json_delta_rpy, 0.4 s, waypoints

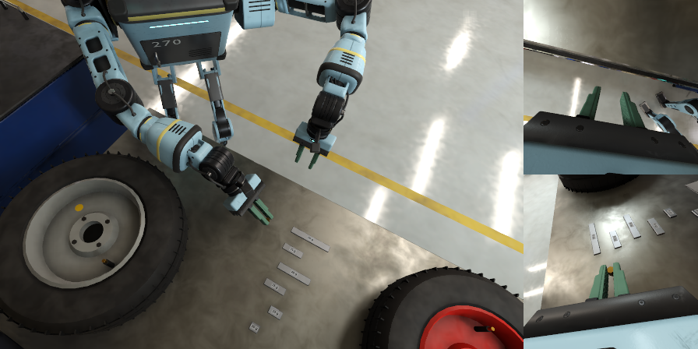R 752 115 206, 61 50 -61, 63 -77 0, 11. L 599 289 196, 18 -18 -97, -71 -71 -1, 36. Camera 1002 -27 974, -44 19 -88, 28 96 7

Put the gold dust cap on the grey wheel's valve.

{"right": {"position": {"x": 2.8, "y": -99.0, "z": 96.6}, "rotation": {"roll": 0.0, "pitch": 0.2, "yaw": 0.0}, "grip": 0.07}, "left": {"position": {"x": 0.2, "y": 0.3, "z": -0.3}}}
